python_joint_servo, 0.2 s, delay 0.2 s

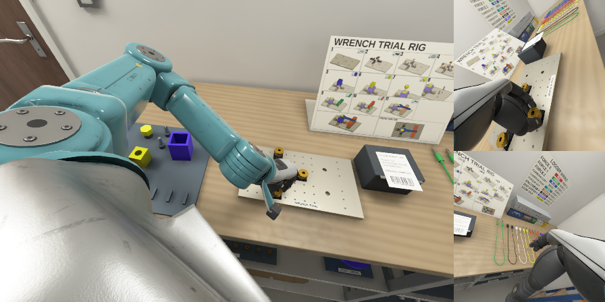R joints 145 50 -124 100 94 -64 46, 537 -279 345, 1 1 -100, 100 0 1, 96, tips 15 -12 123, 21 106 124, 4 106 125. L joints 77 56 -105 139 18 -78 93, 381 182 40, 6 -1 -100, -100 7 -6, 19, tips 17 -29 124, 24 -63 125, 6 -62 124. Torso joints 346. Base. Head 50 50. Camera 104 59 519, 42 49 -76, 76 -65 0
right.servo_j([2.522, 0.880, -2.158, 1.739, 1.638, -1.124, 0.811])
right.gripper.move(0.096)
right.move_thumb(0.015, -0.012, 0.123)
right.move_index(0.021, 0.106, 0.124)
right.move_middle(0.004, 0.106, 0.125)
left.servo_j([1.337, 0.975, -1.834, 2.432, 0.318, -1.356, 1.618])
left.gripper.move(0.019)
left.move_thumb(0.017, -0.029, 0.124)
left.move_index(0.024, -0.063, 0.125)
left.move_middle(0.006, -0.062, 0.124)
torso.move(0.346)
base.move(0.000, 0.000, 0.000)
head.move(0.868, 0.867)

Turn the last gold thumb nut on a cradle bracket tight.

right.servo_j([2.522, 0.878, -2.158, 1.736, 1.639, -1.125, 0.810])
left.servo_j([1.604, 1.140, -2.064, 2.274, 0.692, -0.582, 0.735])
left.gripper.move(0.004)
left.move_thumb(0.017, -0.053, 0.115)
left.move_index(0.022, -0.051, 0.121)
left.move_middle(0.006, -0.055, 0.121)
head.move(0.866, 0.866)
